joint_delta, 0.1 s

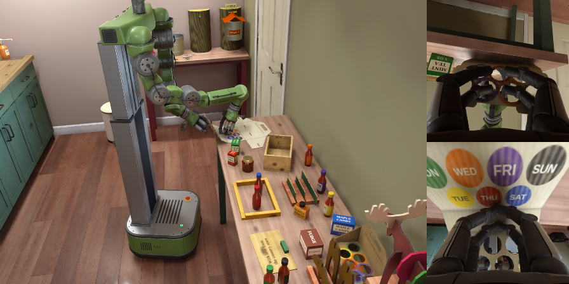R joints -31 14 44 29 127 145 -137, 415 26 845, -39 -15 -91, 35 -94 0, 0, tips 17 -6 146, 18 4 145, -18 6 146, -18 -4 146. L joints -75 -28 22 106 90 118 138, 332 6 886, 75 19 -64, -31 95 -8, 15, tips 18 15 131, 18 -16 130, -18 -15 130, -18 15 130. Torso joints 759. Base. Camera 568 -1768 1879, -10 85 -52, 99 9 -4

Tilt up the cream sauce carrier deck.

R500500485505509487508500t501517491i500476487m500475486r500524487 L546512497489479460485501i500500500m500500500r500500501 T499 B500500500
